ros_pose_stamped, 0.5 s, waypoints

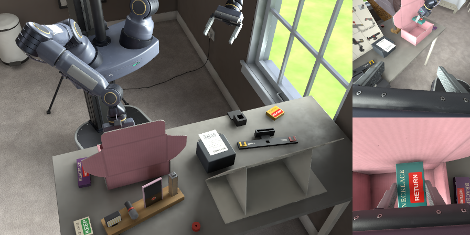R 605 -278 124, 43 -16 -89, -35 -94 0, 54. L 478 286 332, 26 -78 -56, -95 -30 -3, 110. Base. Camera 1376 -652 1179, -54 43 -72, 62 79 1
right_pose: {position: {x: 0.6054, y: -0.2784, z: 0.1238}, orientation: {x: 0.957, y: -0.172, z: 0.230, w: 0.041}}
right_gripper: {position: 0.0544}
left_pose: {position: {x: 0.4777, y: 0.2859, z: 0.3319}, orientation: {x: 0.708, y: -0.529, z: 0.384, w: 0.266}}
left_gripper: {position: 0.1100}
base: {forward: 0.0000, left: 0.0000, turn_left: 0.000}

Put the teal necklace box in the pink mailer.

right_pose: {position: {x: 0.6025, y: -0.2799, z: 0.0786}, orientation: {x: 0.958, y: -0.171, z: 0.229, w: 0.037}}
right_gripper: {position: 0.0487}
left_pose: {position: {x: 0.4777, y: 0.2860, z: 0.3319}, orientation: {x: 0.708, y: -0.529, z: 0.384, w: 0.266}}
base: {forward: -0.0001, left: 0.0000, turn_left: 0.000}
